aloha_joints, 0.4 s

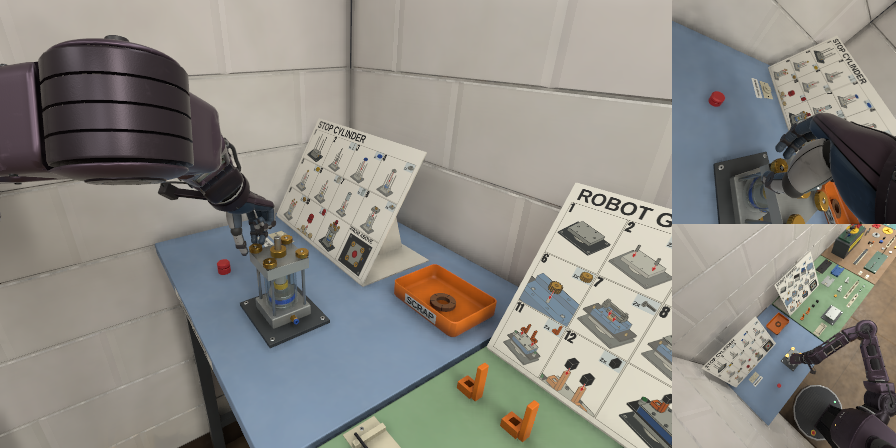R joints 105 48 -122 123 52 -42 51, 463 -93 996, 6 -7 -100, 74 67 0, 27, tips 17 20 104, 20 60 105, 5 60 105, -8 34 55, -18 33 50. Torso joints 724. Base. Camera 275 -691 1328, 46 77 -44, 85 -52 -1
[1.831, 0.836, -2.135, 2.154, 0.909, -0.726, 0.887, 0.34, 0.017, 0.020, 0.104, 0.020, 0.060, 0.105, 0.005, 0.060, 0.105, -0.008, 0.034, 0.055, -0.018, 0.033, 0.050, 0.724, 0.000, 0.000, 0.000]

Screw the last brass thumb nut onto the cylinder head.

[1.840, 0.844, -2.142, 2.136, 0.933, -0.708, 0.856, 0.35, 0.013, 0.019, 0.104, 0.020, 0.060, 0.105, 0.005, 0.060, 0.105, -0.008, 0.034, 0.055, -0.018, 0.033, 0.050, 0.724, 0.000, 0.000, 0.000]
